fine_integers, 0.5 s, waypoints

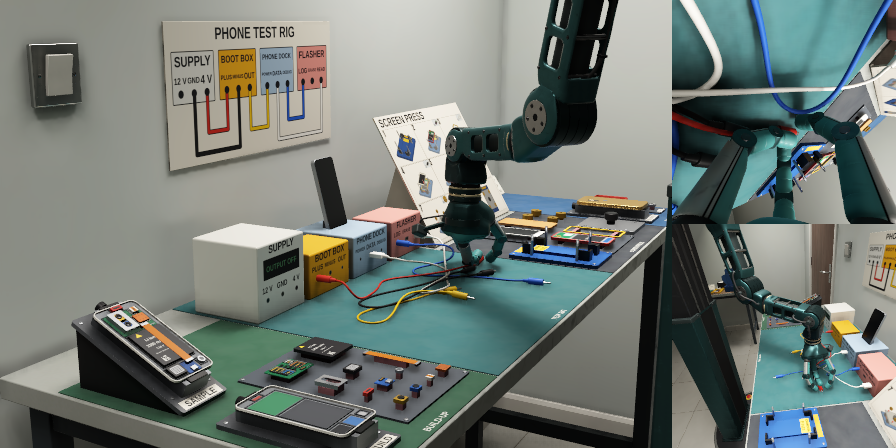R 376 -236 12, 9 -57 -81, 12 -80 58, 20, tips 0 8 139, 21 12 152, -20 12 153. Base. Camera -381 1265 454, 57 -79 -22, -81 -59 -1
37597,-23581,1206,25153,1932,669,1992,0,793,13890,2057,1188,15228,-1999,1154,15251,0,0,0

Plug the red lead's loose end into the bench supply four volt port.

37498,-23584,816,25151,1948,637,1700,0,317,13626,2088,1225,15243,-2041,1105,15246,-2,0,2
